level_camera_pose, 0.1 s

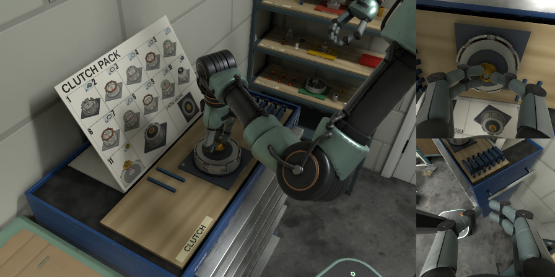R 402 587 1112, -62 71 -34, -48 0 88, 12, tips 0 -15 145, 12 14 147, -12 14 146. L 29 687 744, 4 100 7, -46 8 -89, 11, tips 0 17 130, 12 -11 131, -12 -12 130. Base. Camera 757, 0 67 74, 100 -1 0
R601647528438571466452500588012t500500500i500500500m500500500 L507672436504600507454508411011t500500500i500500500m500500500 B500500500

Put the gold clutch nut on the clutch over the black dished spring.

L507672436506600504416507446000t500496498i500504498m500505498
